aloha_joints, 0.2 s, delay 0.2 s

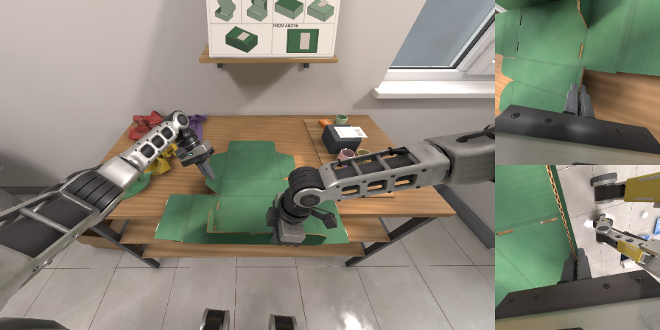R joints 84 31 -115 119 77 -59 -3, 299 -56 57, -9 17 -98, -99 -7 8, 4. L joints 51 21 -40 53 74 -101 15, 495 163 53, -31 -45 -84, -3 89 -46, 3. Torso joints 435. Base. Head 4 47. Camera 119 5 528, 68 5 -73, 7 -100 0
[0.888, 0.366, -0.694, 0.918, 1.285, -1.760, 0.263, 0.02, 1.470, 0.533, -2.006, 2.072, 1.341, -1.023, -0.052, 0.03, 0.435, 0.000, 0.000, 0.000, 0.069, 0.820]

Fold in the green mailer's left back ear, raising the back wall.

[0.750, 0.521, -0.758, 1.462, 1.126, -1.648, 0.536, 0.03, 1.464, 0.530, -2.005, 2.055, 1.371, -1.022, -0.083, 0.00, 0.437, 0.000, 0.000, 0.000, 0.070, 0.818]
